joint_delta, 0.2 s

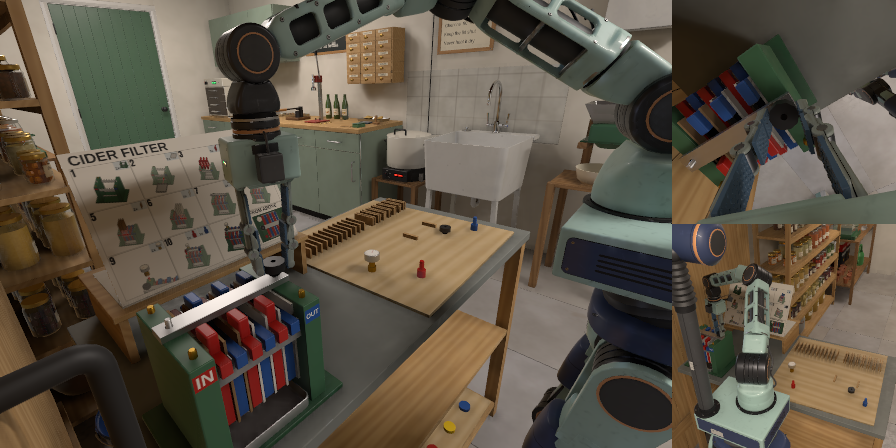R joints -19 53 51 78 -42 69 92, 417 440 235, -1 0 -100, -31 -95 0, 34. Torso joints 445. Base. Camera -2 723 486, 65 -66 -38, -72 -69 -4

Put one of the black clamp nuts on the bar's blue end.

R471476439499551477763466
